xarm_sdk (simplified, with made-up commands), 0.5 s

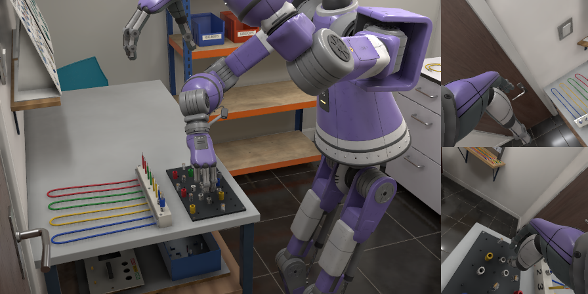R 388 21 59, 0 0 -100, 17 99 0, 16, tips 15 31 124, 24 62 125, 6 62 126, -10 40 66. L 536 209 497, 0 0 -100, -100 0 0, 96, tips 15 12 123, 21 -106 124, 4 -106 125, -13 -107 122. Base. Camera 765 1156 773, -31 -84 -45, -94 35 -1
right.set_servo_cartesian([387.7, 20.6, 58.8, 179.8, 0.2, 170.3])
right.set_gripper_position(138)
right.move_thumb(14.5, 31.5, 124.1)
right.move_index(23.8, 62.1, 125.3)
right.move_middle(5.7, 62.0, 125.6)
right.move_ring(-10.0, 40.2, 65.8)
left.set_servo_cartesian([536.0, 209.3, 496.8, -179.9, -0.2, -90.0])
left.set_gripper_position(850)
left.move_thumb(15.1, 12.0, 123.1)
left.move_index(21.1, -105.7, 124.2)
left.move_middle(4.0, -106.2, 125.3)
left.move_ring(-12.5, -106.9, 121.5)
base.move(0.0, 0.0, 0.0)

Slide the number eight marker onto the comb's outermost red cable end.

right.set_servo_cartesian([382.9, 14.4, 18.3, 179.8, 0.2, 169.9])
right.set_gripper_position(95)
right.move_thumb(14.5, 34.5, 124.1)
right.move_index(23.8, 58.6, 125.3)
right.move_middle(6.7, 57.5, 124.6)
right.move_ring(-10.0, 40.3, 65.5)
left.set_servo_cartesian([536.0, 209.2, 496.6, -179.9, -0.2, -90.0])
base.move(-0.1, 0.0, 0.0)
